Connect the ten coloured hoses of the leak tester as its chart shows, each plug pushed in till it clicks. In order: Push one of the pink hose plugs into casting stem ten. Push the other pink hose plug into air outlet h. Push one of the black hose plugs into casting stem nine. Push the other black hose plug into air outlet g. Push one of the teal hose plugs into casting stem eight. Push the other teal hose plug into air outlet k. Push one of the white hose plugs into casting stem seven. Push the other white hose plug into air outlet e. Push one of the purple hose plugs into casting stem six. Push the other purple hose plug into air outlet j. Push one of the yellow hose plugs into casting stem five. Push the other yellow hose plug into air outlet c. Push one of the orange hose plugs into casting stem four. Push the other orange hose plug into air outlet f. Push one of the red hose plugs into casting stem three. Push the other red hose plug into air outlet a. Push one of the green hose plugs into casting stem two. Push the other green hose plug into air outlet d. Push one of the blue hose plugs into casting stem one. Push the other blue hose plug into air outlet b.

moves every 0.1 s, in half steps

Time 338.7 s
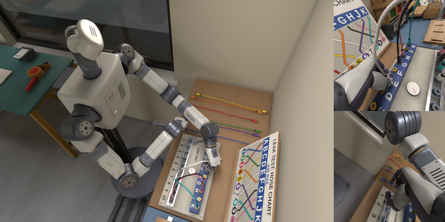C554 R495772411497600501529500596013t517527606i517567608m507543574r490540566l479539559e434755340 L531787359467593481449500586000t517458623i517449625m506457571r490460564l479461558e488744456

L508500509t504464479m500500497r500500497l501500497
L509492511m500500497r500500497
L509488508m500500497l500500498
L510488506m500500497r500499497l500500498
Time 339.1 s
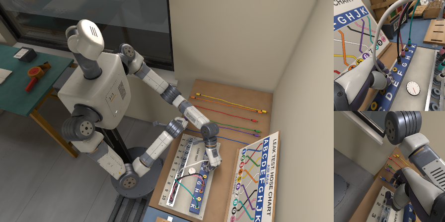C554 R495772411497600501529500596013t517527606i517567608m507543574r490540566l479539559e435755341 L531786359467593482449499586000t517456622i517448625m506457567r490460561l479461555e488744456

L510490506m500500497l500500498
Lm500500497r500499497l500499498
Lm500499497
Lr500499498l500499499
